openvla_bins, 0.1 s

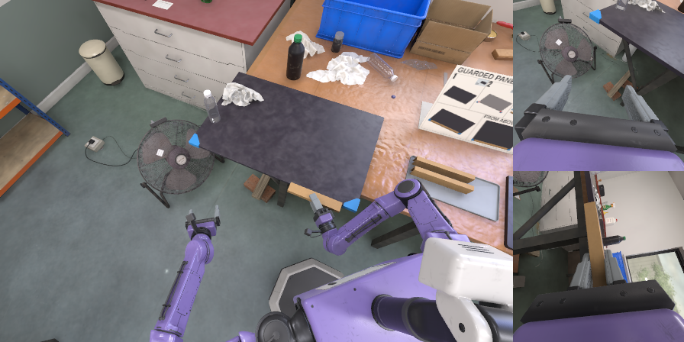R 246 118 1043, -34 -84 42, -3 -44 -90, 25. L -209 163 953, -11 -49 87, 99 -16 4, 94. Base. Camera 1823, -4 -44 -90

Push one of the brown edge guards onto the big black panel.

129 127 129 128 128 128 1 128 128 128 128 128 128 255 128 128 128
